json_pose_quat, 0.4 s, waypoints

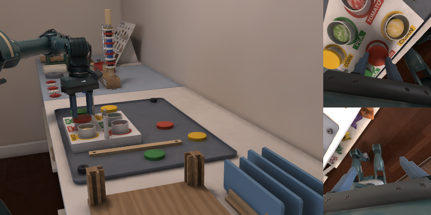R 269 -175 296, -1 0 -100, 0 -100 0, 110. L 288 329 86, 0 0 -100, -58 -82 0, 42. Base. Camera 860 -734 448, -26 92 -29, 96 27 -2
{"right": {"position": [0.269, -0.175, 0.296], "rotation": [0.001, -1.000, 0.000, 0.003], "gripper": 0.110}, "left": {"position": [0.288, 0.329, 0.086], "rotation": [0.001, 0.953, -0.303, -0.002], "gripper": 0.042}, "base": [0.000, 0.000, 0.000]}

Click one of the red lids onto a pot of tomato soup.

{"left": {"position": [0.289, 0.329, 0.077]}}
